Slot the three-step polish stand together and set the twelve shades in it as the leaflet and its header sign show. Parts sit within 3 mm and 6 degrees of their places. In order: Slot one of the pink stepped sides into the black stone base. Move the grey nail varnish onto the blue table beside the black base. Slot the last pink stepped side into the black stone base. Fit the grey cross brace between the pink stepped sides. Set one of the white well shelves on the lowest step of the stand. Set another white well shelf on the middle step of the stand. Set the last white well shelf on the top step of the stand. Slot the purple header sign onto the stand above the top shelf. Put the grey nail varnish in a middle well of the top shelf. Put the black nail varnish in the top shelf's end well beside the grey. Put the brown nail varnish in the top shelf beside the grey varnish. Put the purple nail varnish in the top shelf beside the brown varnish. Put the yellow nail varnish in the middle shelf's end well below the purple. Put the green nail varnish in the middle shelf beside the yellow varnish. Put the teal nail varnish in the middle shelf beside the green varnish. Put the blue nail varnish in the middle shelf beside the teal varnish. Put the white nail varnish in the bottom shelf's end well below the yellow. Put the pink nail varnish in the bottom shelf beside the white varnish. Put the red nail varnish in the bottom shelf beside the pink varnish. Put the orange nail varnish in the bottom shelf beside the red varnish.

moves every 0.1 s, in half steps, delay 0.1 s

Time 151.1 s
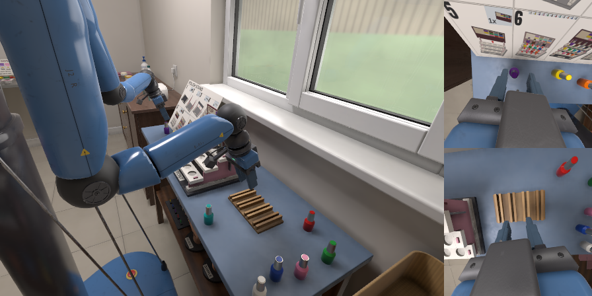C527 R528602391528594519556500417035e449558331 L432610546532594512537500407042e405552460

hold
hold
L500512500
L500526500
L500538500
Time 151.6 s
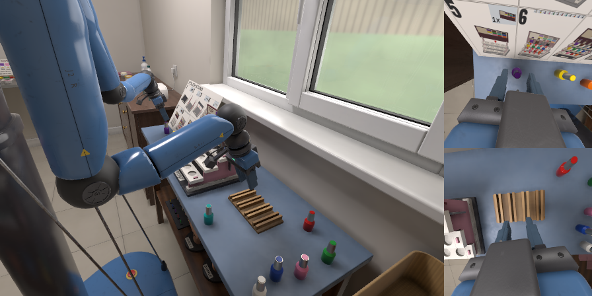C527 R528602391528594519556500417035e449558331 L432612546532594513537500407042e405552460

L501542498
L500536498
L500526500500500500460
L500512500500500500460
L500504500500500500460
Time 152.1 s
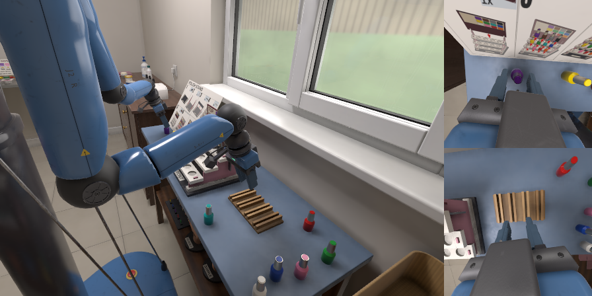C527 R528602391528594519556500417035e449558331 L432621546532594512537500407042e405552461

L500500500500500500464
hold
hold
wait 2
L500478500
L501456496
